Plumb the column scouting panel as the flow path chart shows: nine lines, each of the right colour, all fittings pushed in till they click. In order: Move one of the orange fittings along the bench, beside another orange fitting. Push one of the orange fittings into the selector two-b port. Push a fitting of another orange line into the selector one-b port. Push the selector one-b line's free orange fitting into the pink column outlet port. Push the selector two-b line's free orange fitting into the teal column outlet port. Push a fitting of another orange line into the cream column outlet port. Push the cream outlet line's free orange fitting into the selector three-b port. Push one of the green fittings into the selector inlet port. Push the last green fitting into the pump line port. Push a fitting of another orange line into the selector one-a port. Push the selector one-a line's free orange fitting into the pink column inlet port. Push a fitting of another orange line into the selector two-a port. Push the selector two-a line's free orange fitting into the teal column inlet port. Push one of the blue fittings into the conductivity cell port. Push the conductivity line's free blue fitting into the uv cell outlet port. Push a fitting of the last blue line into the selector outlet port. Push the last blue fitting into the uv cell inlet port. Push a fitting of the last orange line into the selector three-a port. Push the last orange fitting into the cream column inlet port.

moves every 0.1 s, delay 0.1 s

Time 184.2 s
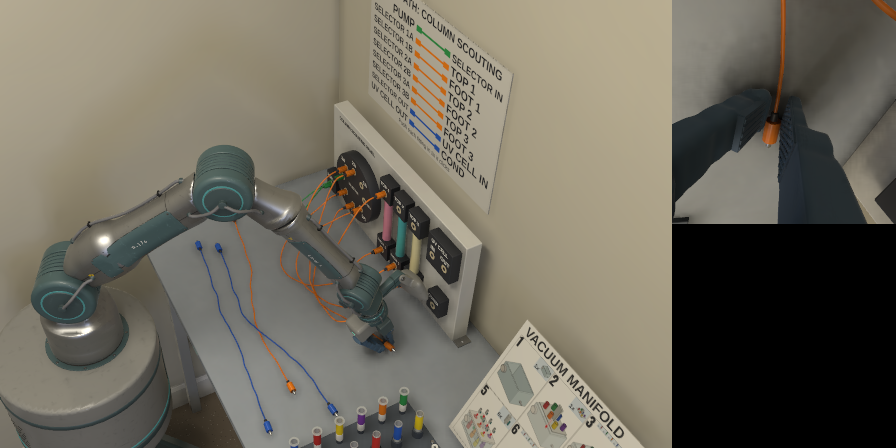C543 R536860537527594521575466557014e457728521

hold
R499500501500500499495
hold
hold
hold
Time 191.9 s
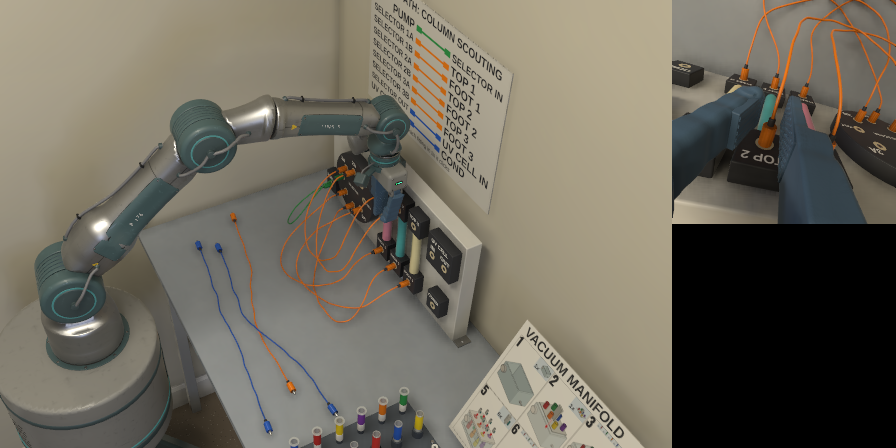C543 R531799578500600501453499588019e443718544

R448492499499490502500
R444499504499486503500
R443503507499484505500
R444508509499483505500
R445511511499483505500
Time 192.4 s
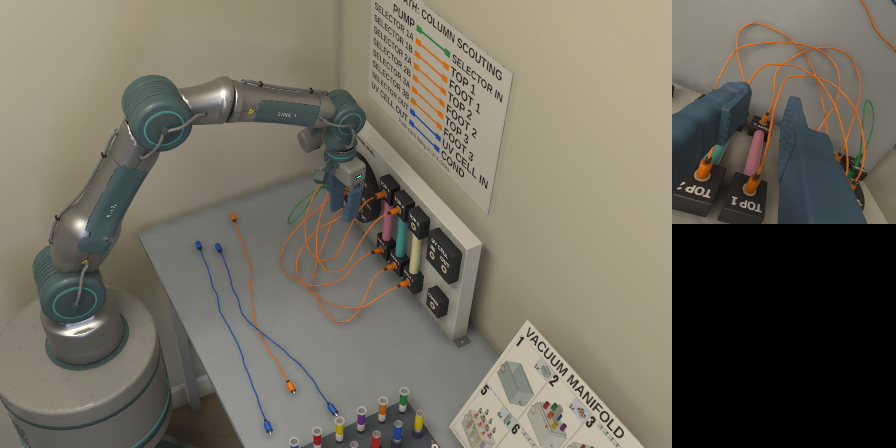C543 R502797578495600500435497576030e422702541

R446513512500483506500
R447516513500483506500
R449519514501482505500
R450521516501483505500
R451523516501483506500
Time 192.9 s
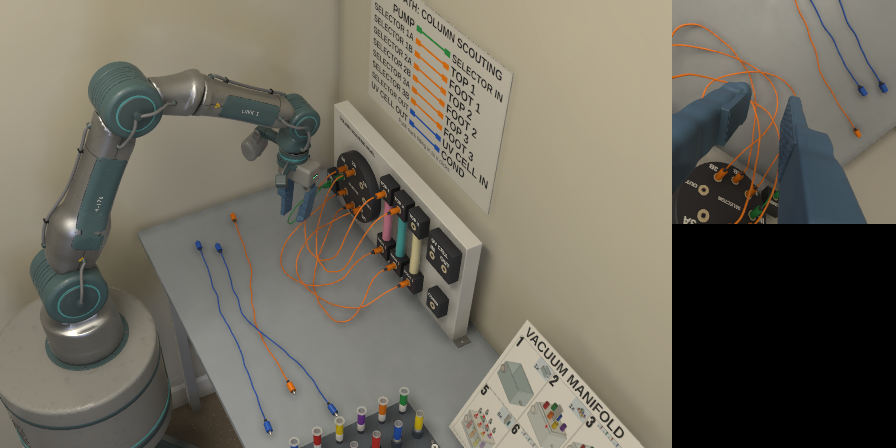C543 R477805585488599497416492554030e413698542

R452525517501483506500
R454526517502483506500
R455527517503483506500
R456529517503483506500
R457531517503484506500
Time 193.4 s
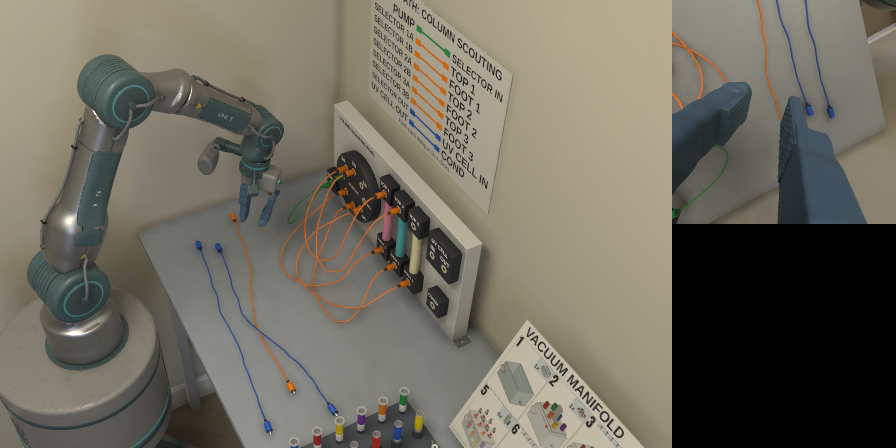C543 R452819594480598494405482524030e409698548

R459532517503484506500
R460534517503483506500
R462535516504483506500
R465535515504484506500
R471532512504486505500
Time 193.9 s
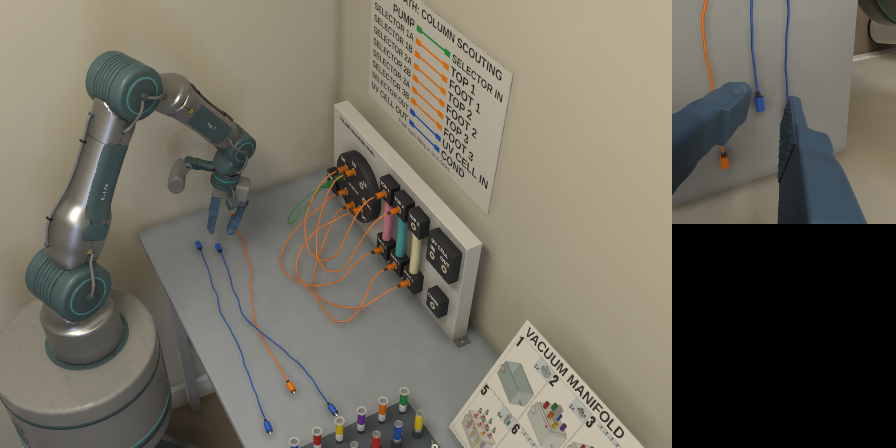C543 R431837604472596491404472492030e410704561

R478528508504487505500
R486521504503491504500
R493515502502496502500
R497508500
hold
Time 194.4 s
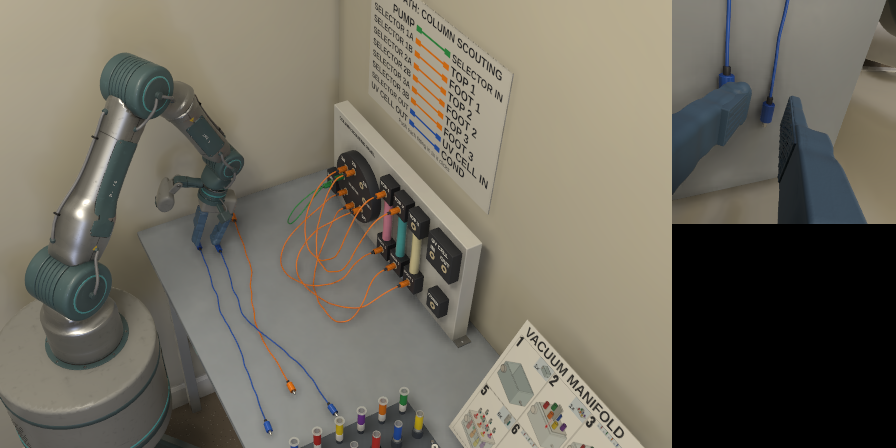C543 R420851608467594490410466472030e412711572

hold
hold
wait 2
R501499498
hold
hold
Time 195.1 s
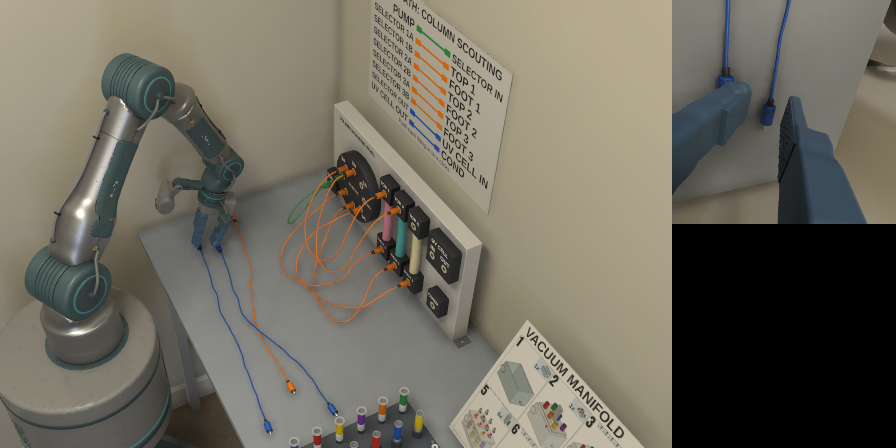C543 R420852608467594490410466473030e412712572

hold
R498504499500500500488
R496510499
R496512499
R496511499
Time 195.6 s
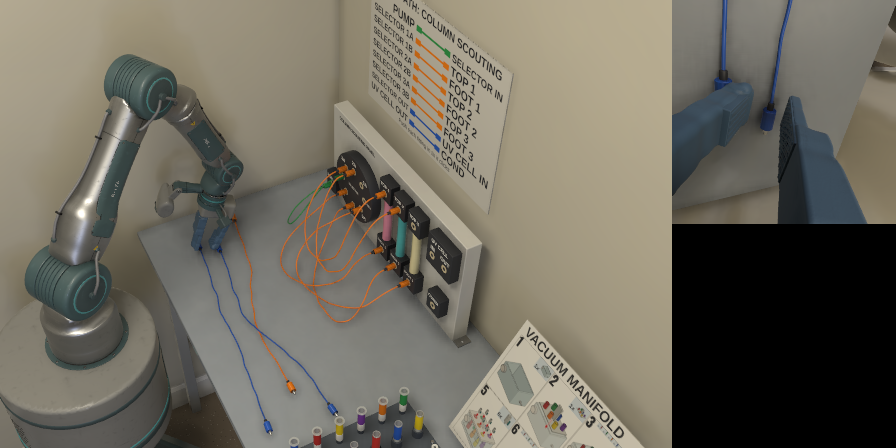C543 R419856608467594490410466473018e413714574

R497511499
R498510499500500500495
R499507499
R499504499
hold
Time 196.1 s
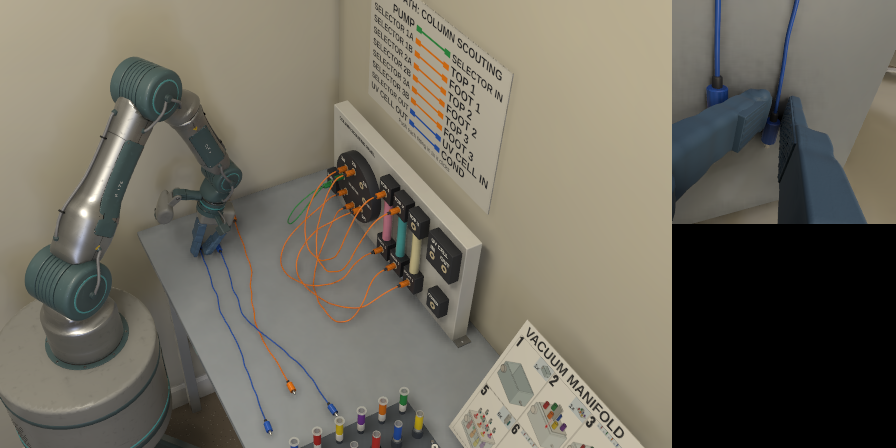C543 R419860608467594490410466473013e414716577

hold
R499502499500500500495
hold
hold
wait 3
R502496497501500499490
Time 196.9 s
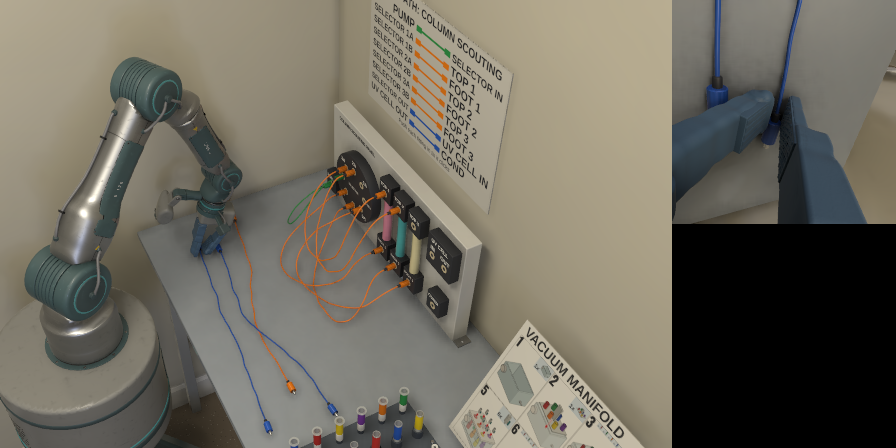C543 R419860608467594490410466473011e414717577

R507489495500501499500
R516483488499503499500
R527481481499506498500
R535482474498510496500
R540483469497512494500
